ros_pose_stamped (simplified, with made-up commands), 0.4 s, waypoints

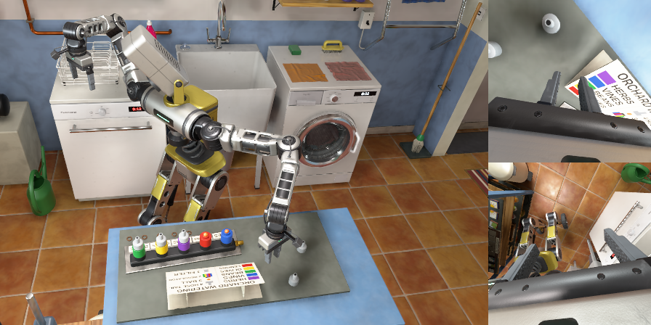R 251 -316 418, 0 0 -100, 0 -100 0, 110. L 194 655 130, 1 5 -100, 99 -13 0, 31. Base. Camera 991 1098 1316, -60 -46 -65, -66 75 8
right_pose: {position: {x: 0.2507, y: -0.3164, z: 0.4180}, orientation: {x: -1.000, y: 0.000, z: 0.000, w: 0.000}}
right_gripper: {position: 0.1100}
left_pose: {position: {x: 0.1940, y: 0.6548, z: 0.1305}, orientation: {x: -0.753, y: -0.658, z: -0.021, w: 0.017}}
left_gripper: {position: 0.0306}
base: {forward: 0.0000, left: 0.0000, turn_left: 0.000}

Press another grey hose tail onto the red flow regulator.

right_pose: {position: {x: 0.2508, y: -0.3163, z: 0.4179}, orientation: {x: -1.000, y: 0.000, z: 0.000, w: 0.000}}
left_pose: {position: {x: 0.1557, y: 0.7256, z: 0.1027}, orientation: {x: -0.753, y: -0.658, z: -0.002, w: 0.001}}
